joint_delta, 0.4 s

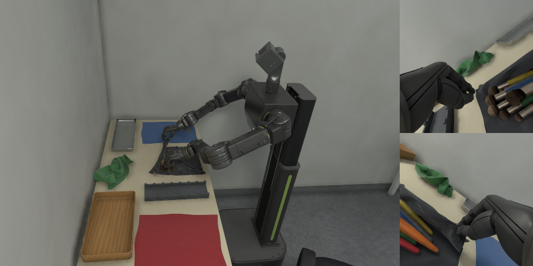R joints 25 53 -50 108 4 -40 69, 554 -219 71, 37 17 -91, 92 2 38, 0, tips 14 32 105, 18 42 105, 4 39 105, -11 38 102, -23 40 91. L joints 75 22 -114 101 4 -69 115, 549 3 73, 37 -13 -92, -92 2 -38, 0, tips 12 -34 103, 19 -42 105, 3 -41 105, -10 -42 102, -23 -44 92. Torso joints 737. Base. Camera 636 1297 1069, -16 -84 -52, -99 14 7

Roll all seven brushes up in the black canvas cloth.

R408514551538382545561501t503531484i498483492m500492496r500500500l500500500 L483515476546408463541500t500499500i499501500m500501499r500500500l500500500 B500500500
